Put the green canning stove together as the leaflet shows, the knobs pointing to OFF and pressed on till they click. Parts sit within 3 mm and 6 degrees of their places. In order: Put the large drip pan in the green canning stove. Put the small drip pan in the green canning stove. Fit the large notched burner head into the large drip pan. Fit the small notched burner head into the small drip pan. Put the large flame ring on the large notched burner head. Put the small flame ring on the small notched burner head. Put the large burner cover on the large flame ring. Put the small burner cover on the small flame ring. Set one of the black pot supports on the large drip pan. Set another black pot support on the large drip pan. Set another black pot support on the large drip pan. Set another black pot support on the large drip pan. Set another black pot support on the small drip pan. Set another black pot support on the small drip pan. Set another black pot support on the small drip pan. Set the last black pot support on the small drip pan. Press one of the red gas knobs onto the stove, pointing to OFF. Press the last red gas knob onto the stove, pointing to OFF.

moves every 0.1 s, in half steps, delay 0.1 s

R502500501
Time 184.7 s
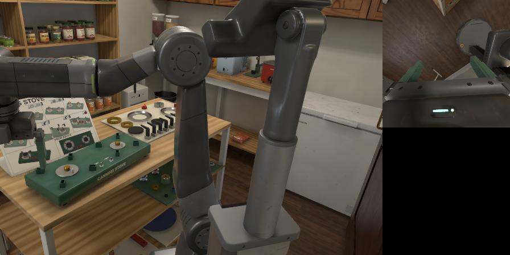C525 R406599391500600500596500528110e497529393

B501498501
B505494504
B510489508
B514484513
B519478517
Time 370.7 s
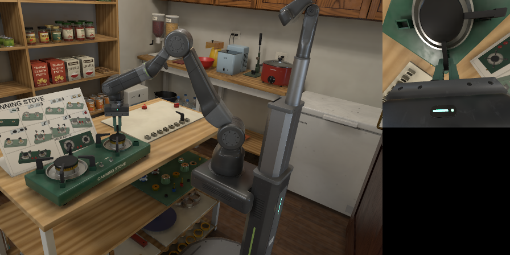C525 R420659571500600499402500478010e491546544

hold
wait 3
R502484499
R503468501
R504450500500502500500
R510444506500506500500
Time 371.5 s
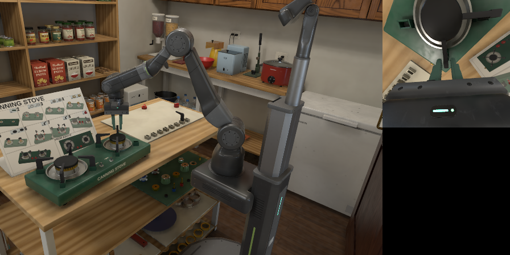C525 R420654571500600499402500478020e494544544

R528450529500522500500
R548466552500542500500
R562484565500554500500
R566496570500558500505
R566504570500558500500
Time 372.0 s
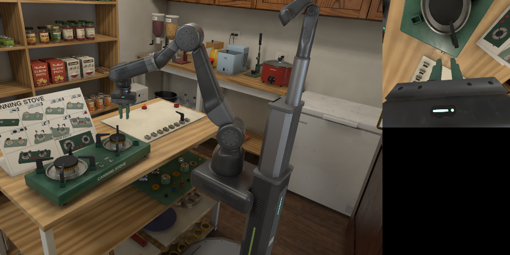C525 R429645580499600500400500506020e502540547

R566506570502558499500
R566508570502558499500
R566510570500558500500
R566510570500558500500
R565508570502558499500
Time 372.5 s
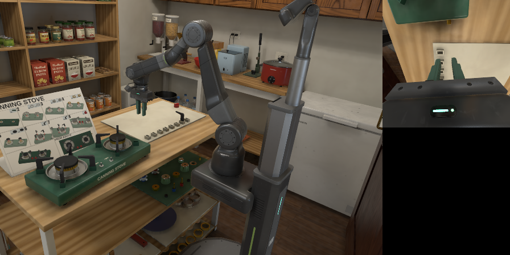C525 R447648600499600500418500558025e509538554

R566508570501558497500
R565508568499558498500
R565510568500558500500
R565510568502558499500
R564508569502558499500
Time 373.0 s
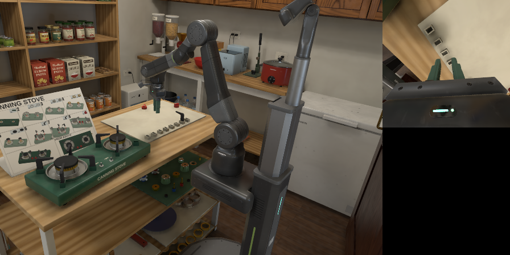C525 R464650619500600499461500592025e514538563

R565508570500558500500
R566510570500558500500
R565510568502556499500
R566510568502556499500
R563514567500558500500
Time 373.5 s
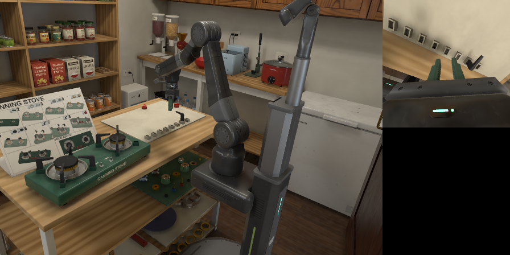C525 R482653638500600500516500599025e518540573

R562522565500556500500
R557528559502550499500
R539530538502534499500
R521526519502518499500
R507514505
